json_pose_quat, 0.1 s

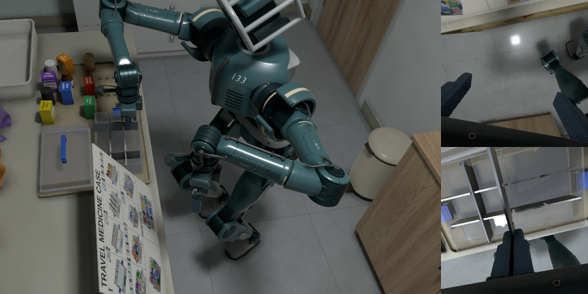R 404 -129 923, 5 -3 -100, -42 -91 0, 2. L 381 268 1022, 0 0 -100, -72 -69 0, 110. Base. Camera 783 780 2008, -42 -48 -77, -82 57 9
{"right": {"position": [0.404, -0.129, 0.923], "rotation": [0.008, 0.977, -0.212, 0.027], "gripper": 0.002}, "left": {"position": [0.381, 0.268, 1.022], "rotation": [0.001, -0.920, 0.392, 0.001], "gripper": 0.110}, "base": [0.000, 0.000, 0.000]}

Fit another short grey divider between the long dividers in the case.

{"right": {"position": [0.404, -0.129, 0.917], "rotation": [0.008, 0.977, -0.213, 0.027], "gripper": 0.000}}
